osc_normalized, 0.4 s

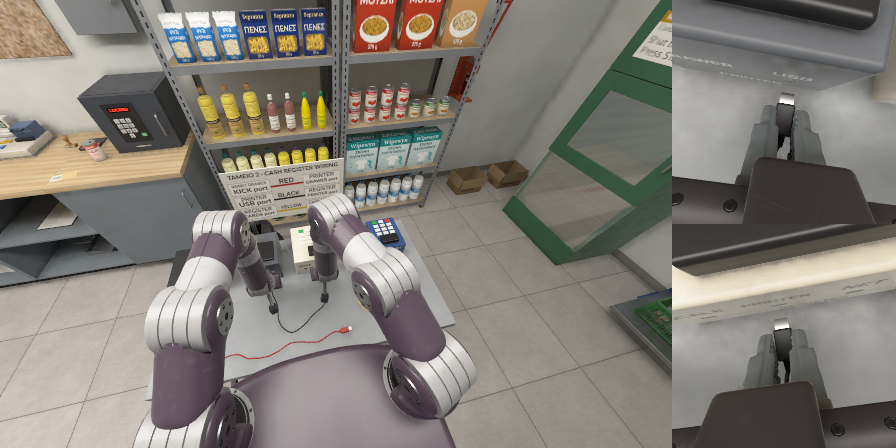R 487 -66 53, 47 1 -88, 1 -100 0, 15. L 487 131 52, 48 0 -88, 0 -100 0, 15. Base. Camera 20 -17 880, 64 -14 -75, -22 -98 0

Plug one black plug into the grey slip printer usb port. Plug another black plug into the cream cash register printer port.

[0.096, 0.000, 0.005, 0.000, 0.000, 0.000, 1.00, 0.090, 0.002, -0.001, 0.000, 0.000, 0.000, 1.00, 0.000, 0.000, 0.000]
